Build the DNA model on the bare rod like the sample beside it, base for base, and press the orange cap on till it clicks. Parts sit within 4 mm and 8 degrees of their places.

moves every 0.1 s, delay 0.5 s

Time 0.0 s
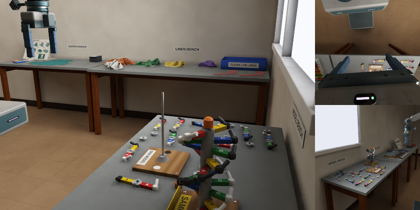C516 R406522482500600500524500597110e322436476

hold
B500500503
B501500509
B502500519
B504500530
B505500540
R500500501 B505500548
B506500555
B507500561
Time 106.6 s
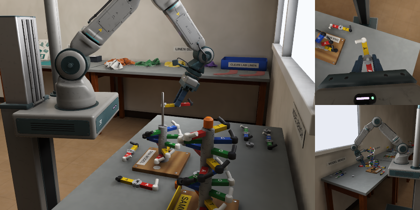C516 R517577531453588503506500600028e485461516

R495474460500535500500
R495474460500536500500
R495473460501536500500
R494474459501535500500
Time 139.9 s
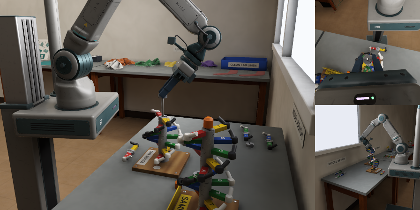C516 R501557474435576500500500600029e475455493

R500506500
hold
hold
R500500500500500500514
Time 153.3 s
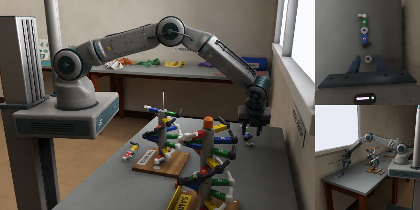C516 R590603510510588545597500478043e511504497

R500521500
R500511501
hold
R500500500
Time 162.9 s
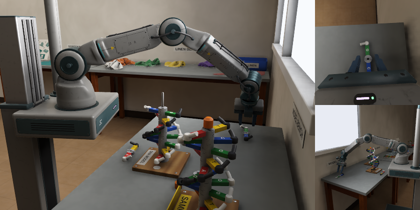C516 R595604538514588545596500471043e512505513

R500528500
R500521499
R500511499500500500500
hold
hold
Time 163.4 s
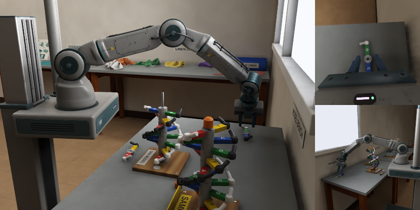C516 R595609538514588545596500471043e513508513

R500500500500500500460
R500500500500500500460
R500500500500500500471
hold
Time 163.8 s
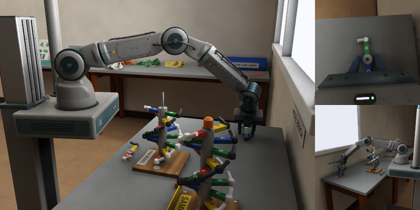C516 R595614538514588545596500471043e514513513

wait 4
R498488499500499500500
R494475496500497500500
R483463489500491500500
R472458482500485500500
R463457475500479501500
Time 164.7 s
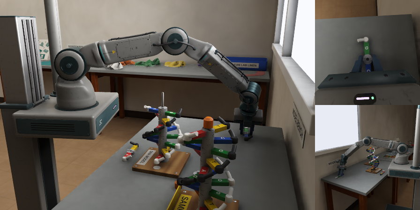C516 R595614538514588545596500471029e514513513

R457459473500476501500
R454462471500475501500
R453463470500475501500
R452465469500474501500
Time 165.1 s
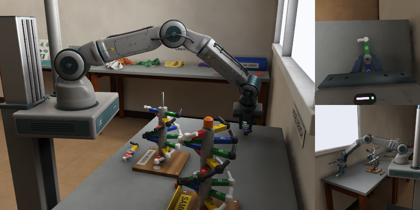C516 R590603535510588546598499479029e510499509

R452466469500473501500
R452467468500473501500
R452468468500473501500
R452468468500473501500
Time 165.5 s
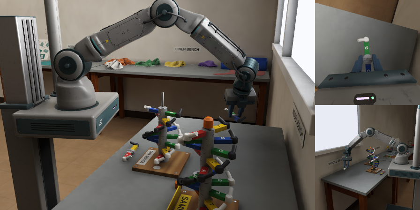C516 R573586523494588547599499513029e502483502

R451468468499473501500
R451468468499474501500
R452468467500474501500
R452468467500473501500
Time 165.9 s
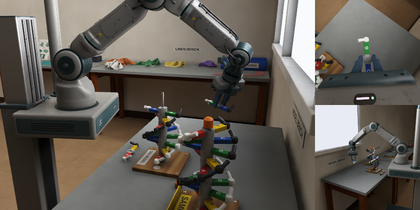C516 R553572510477588541587499549029e492470498

R452470467499473501500
R453475468499474501500
R457482469500475501500
R465492473500478501500
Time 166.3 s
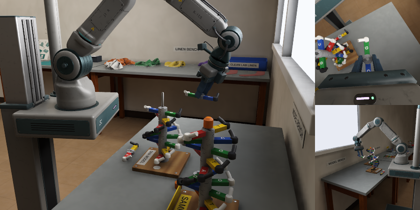C516 R532558497464588530562499578029e479458496

R473501477499482501500
R482505484499487501500
R489504490500492501500
R495503495500496500500
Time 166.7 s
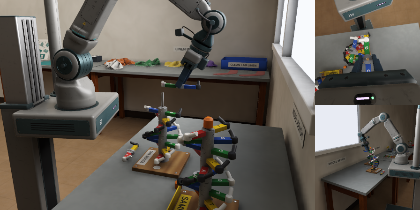C516 R512547483455588514529500596029e465449496

R499501498
hold
hold
hold
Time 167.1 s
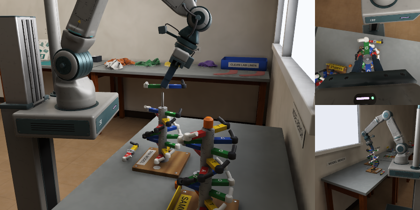C516 R502547475453588503506500600029e460446497

R500502500
R500503500
R500505500
R500506500
R500508500
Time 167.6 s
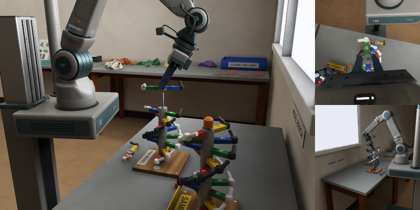C516 R501548474453588501503500600029e460446497

R500509500
R500513500
R500518500
R501521500
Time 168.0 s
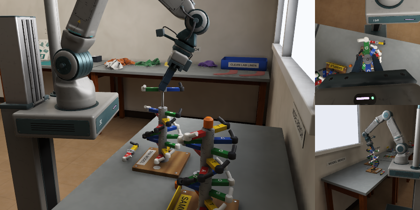C516 R501550474453588502503500600029e461447496

R501521500
R500516500
R499511500
R500505500
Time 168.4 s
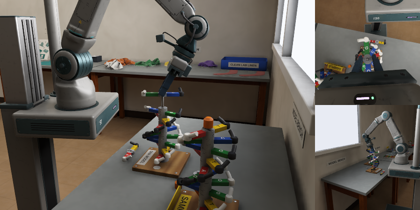C516 R501555474453588502504500600029e464448495

R500502500
hold
hold
hold
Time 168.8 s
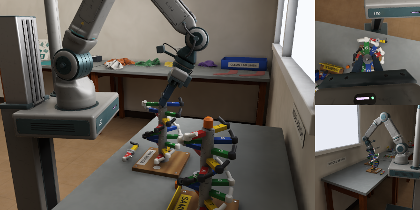C516 R501562474453588502504500600029e468451494

R500499500500500500514
hold
R500500500
hold
hold
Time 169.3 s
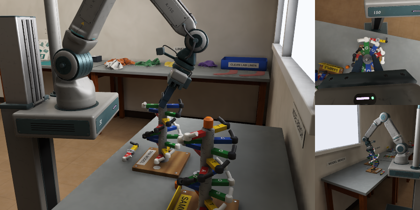C516 R501563474453588502504500600029e468451494

hold
R506489500
R513478499
R526471496500499500500
R537470493500497500500
R545479488500495500500
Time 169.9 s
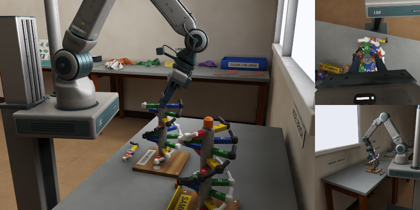C516 R501563474453588502504500600043e468451494

R545493483500494500500
R540512479500493501500
R532528477500492500500
R521544477500491500500
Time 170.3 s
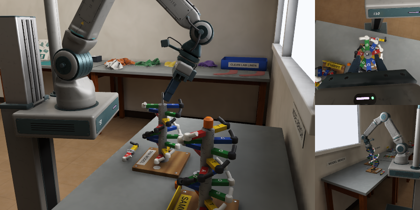C516 R509553473453588501502500600043e469451494

R511555477500491500500
R503562478500491499500
R498562480500491499500
R494558484500492499500
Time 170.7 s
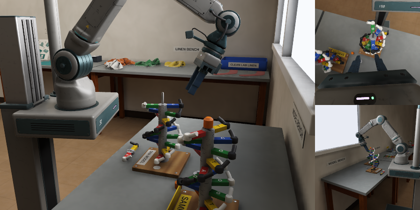C516 R527553466452588497493500600043e482462490

R495554487499493499500
R496545490499495499500
R497535494500497500500
R498524497
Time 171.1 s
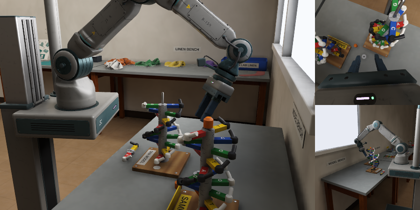C516 R531577456453588491480499598043e492474484

R500515499
R500507500
hold
hold
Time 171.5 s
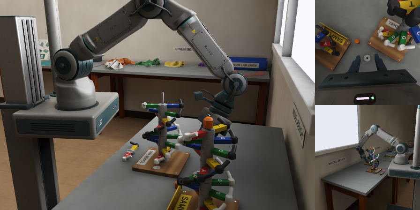C516 R529598451455588487472500596043e498485480

hold
hold
R500512499
R500524499500499499500
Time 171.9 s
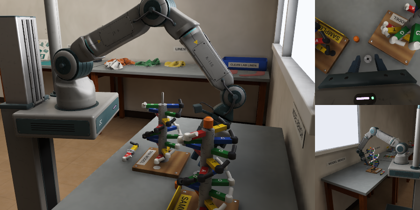C516 R529604451454588487471500596043e499487480

R500527500
R500521500
R500511500
R500504500
hold
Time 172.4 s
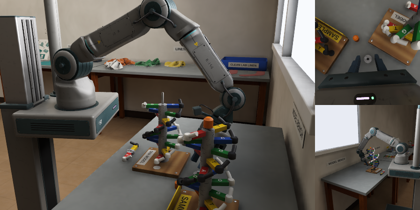C516 R529609451455588486471500596043e501491479

R500500500500500500460
R500500500500500500460
R500500500500500500462
hold
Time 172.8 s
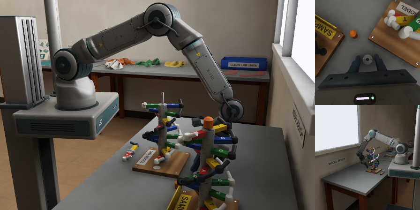C516 R529614451455588486470500595043e502494479

hold
hold
R500487500
R500471500500499500500
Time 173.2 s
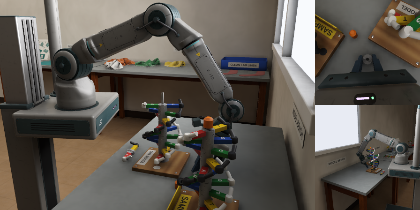C516 R529614451455588486470500595029e502494479

R502454500500496500500
R503443500500492501500
R504435500500488501500
R504432500500486500500
R503432501500485500500
R501432502500484501500
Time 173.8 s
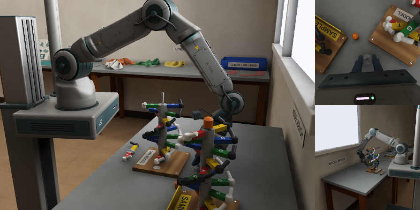C516 R529603451456589485468500595029e499487480

R494435507500483501500
R486440512499482500500
R473450521499481500500
R462461528500481501500
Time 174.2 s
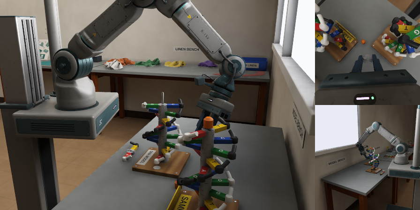C516 R531575451460589477450500586029e488469486

R456475531500481501500
R455488531500481501500
R462502527501484501500
R472511521501487500500
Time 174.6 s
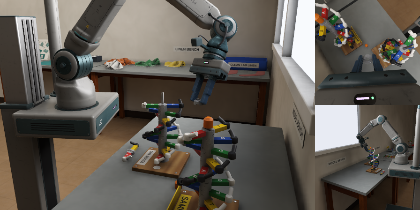C516 R525550456468588466429501570029e471452494

R483513513501491500500
R490509508500495500500
R495505504500498500500
hold
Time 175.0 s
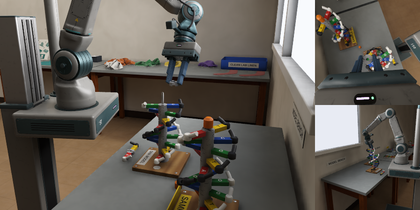C516 R507543469478588459412500548029e449441503

R500500500
hold
hold
R501502500
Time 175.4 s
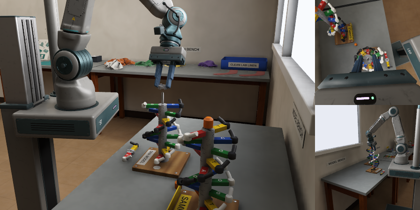C516 R502548473482588457408500540029e445440505

R501504500
R501506500
R500506500
R500507500
R500509500
R500516500
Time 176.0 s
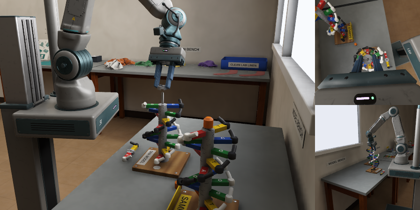C516 R502548473482588457408500540029e445440505

R500521500
R500520500
R500515500
R500508500
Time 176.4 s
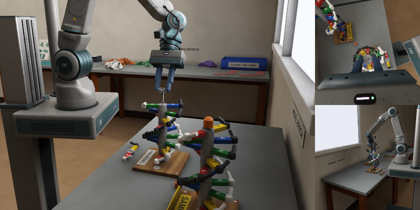C516 R502551473481588457408500540029e448441505

R500503500
hold
hold
R500500500500500500514
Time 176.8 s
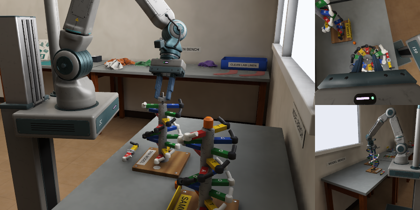C516 R502559473481588457408500540029e453443503

hold
hold
hold
hold
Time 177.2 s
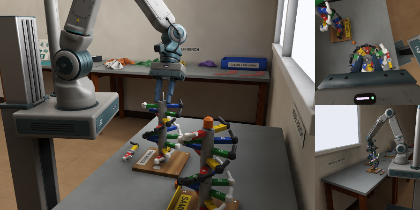C516 R502560473482588457408500540029e454443503

hold
R502489506
R503478514
R499473526499499501500
R494475537498499502500
R484485545496499502500
R475497549494499502500
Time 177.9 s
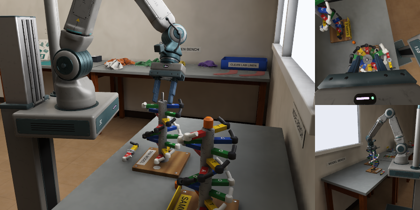C516 R502560473481588457408500540043e453442504

R469513541494499503500
R469527529494500503500
R471544513495501503500
R472555502495502503500
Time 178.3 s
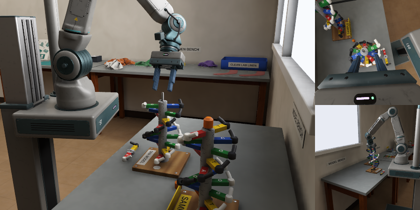C516 R501549485481587455408500539043e445440509

R475560492495502502500
R478560486496501502500
R480557483498501501500
R482553484499500501500
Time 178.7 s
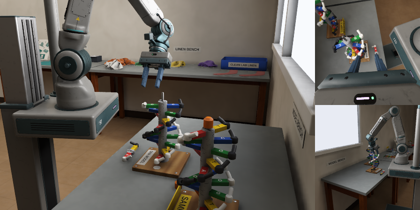C516 R488557501478582447407500538043e450441513

R485544487e543536508
R490535491e533531507
R494525495e522523506
R497516498
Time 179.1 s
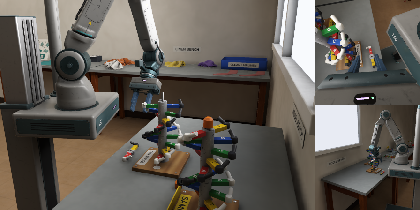C516 R478582497474577442408500540043e475454517

R500507500
hold
R500500500
hold
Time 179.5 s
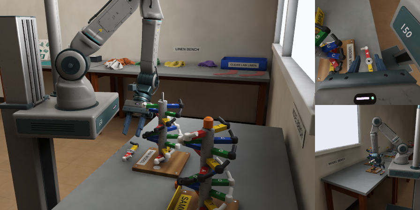C516 R472600492474576441408499540043e491468520

hold
hold
R500512500
R500524500500499499500
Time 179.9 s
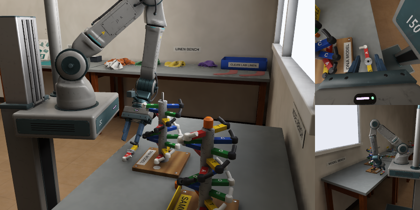C516 R472603492474577441408499540043e492470521

R501527500
R500521500
R499512500
R500504500
hold
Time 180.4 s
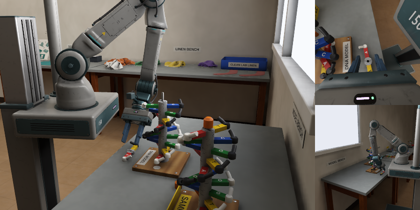C516 R472608491475577441408500539043e496475523

R500499500500500500460
R500500500500500500460
R500500500500500500469
hold
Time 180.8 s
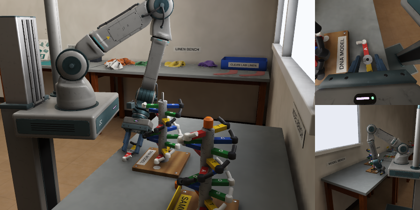C516 R472614491475577441408500539043e500481526

hold
hold
R500487500500501500500
R502472502500502500500
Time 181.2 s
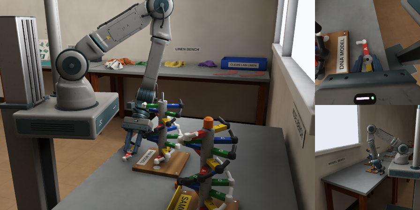C516 R472613491475577441408500539028e500481526

R506457505500506500500
R510447510499511501500
R512439513499515501500
R512436515500517501500
R509434513500517501500
R506433509500515500500
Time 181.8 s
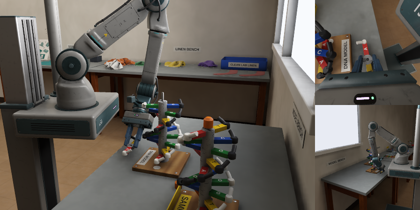C516 R473603493473577442410501543028e492470521

R506435501500513500500
R508440493500513500500
R519449480500513501500
R529459468500513501500
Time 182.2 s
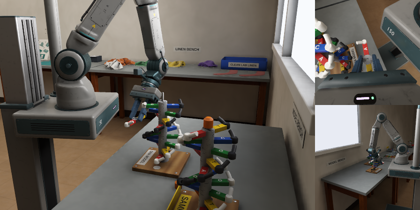C516 R478576498460576449421500562028e470450512

R535474460499513501500
R536487457499512500500
R532499462499510500500
R525507470499508500500
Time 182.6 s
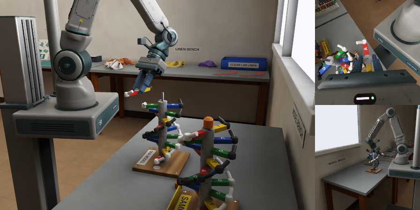C516 R482551496452577458434500575028e451442510

R517509480499505500500
R510507488500503500500
R504504495
R501502498
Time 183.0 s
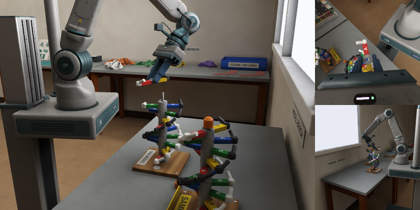C516 R497544480445577468449499586028e459445503

hold
hold
hold
R499501500499501500500
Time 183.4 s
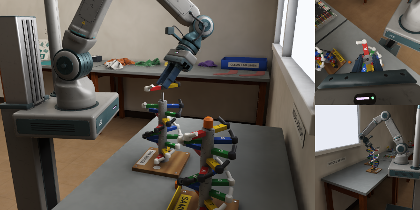C516 R502547474443577471453499589028e465449500

R498503499
R498505499
R499506499
R500507500
R500509500
R500512500e506504494
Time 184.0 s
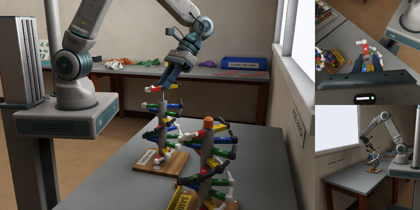C516 R502548474443576470454500589028e466449500

R500515500
R500514499
R500510500
R500505501
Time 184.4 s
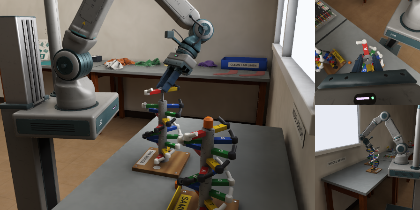C516 R501550473443576470454500589028e467450499

hold
R500500500
hold
R500500500500500500515
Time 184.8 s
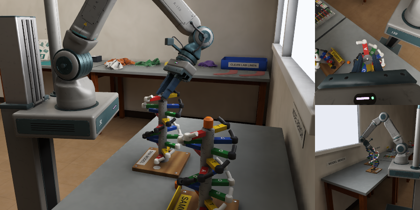C516 R501556473443576470454500589028e470452497

hold
R500500500
hold
hold
hold
